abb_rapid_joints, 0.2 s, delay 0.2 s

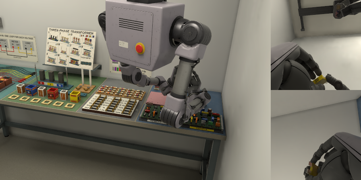R joints -17 -4 105 124 -43 14, 421 -48 305, 22 68 70, 96 -2 -28, 12, tips 14 28 124, 22 65 126, 5 45 63, -12 43 56, -28 40 51. L joints 17 -6 55 141 -102 -91, 424 -29 307, -10 -93 36, -18 -34 -92, 17, tips 15 -30 124, 22 -62 125, 5 -63 125, -11 -40 66, -27 -37 60. Torso joints 608. Base. Camera -911 -658 844, 72 55 -42, 61 -79 3
T_ROB_R: MoveAbsJ [-17.0,-3.5,105.4,124.2,-42.9,14.3], vmax, fine, tool0;
T_ROB_R: g_MoveTo 12.3;
T_ROB_R: Set_thumb [14.5,27.7,123.9];
T_ROB_R: Set_index [22.0,64.9,125.5];
T_ROB_R: Set_middle [5.0,45.1,62.8];
T_ROB_R: Set_ring [-11.7,42.6,55.8];
T_ROB_R: Set_little [-27.7,39.9,51.4];
T_ROB_L: MoveAbsJ [17.1,-6.0,54.8,140.8,-101.5,-91.2], vmax, fine, tool0;
T_ROB_L: g_MoveTo 17.1;
T_ROB_L: Set_thumb [15.0,-30.3,124.1];
T_ROB_L: Set_index [21.8,-61.6,125.0];
T_ROB_L: Set_middle [5.0,-63.2,125.2];
T_ROB_L: Set_ring [-11.3,-40.0,66.2];
T_ROB_L: Set_little [-27.0,-37.5,59.9];
Set_torso [607.5];
Set_base [0.0,0.0,0.0];

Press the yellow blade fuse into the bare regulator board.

T_ROB_R: MoveAbsJ [-17.0,-3.5,105.5,124.0,-42.8,14.4], vmax, fine, tool0;
T_ROB_R: g_MoveTo 0.0;
T_ROB_R: Set_thumb [16.7,39.5,120.9];
T_ROB_R: Set_index [21.1,53.0,121.6];
T_ROB_R: Set_middle [5.0,45.2,62.8];
T_ROB_R: Set_ring [-11.6,42.6,55.8];
T_ROB_R: Set_little [-27.5,40.0,51.3];
T_ROB_L: MoveAbsJ [17.2,-6.0,54.7,140.8,-101.6,-91.2], vmax, fine, tool0;
T_ROB_L: g_MoveTo 3.5;
T_ROB_L: Set_thumb [15.0,-36.5,124.2];
T_ROB_L: Set_index [21.5,-53.9,125.3];
T_ROB_L: Set_middle [5.0,-54.7,125.2];
T_ROB_L: Set_ring [-11.3,-40.0,66.4];
T_ROB_L: Set_little [-27.0,-37.5,60.2];
Set_base [0.1,0.0,0.0];
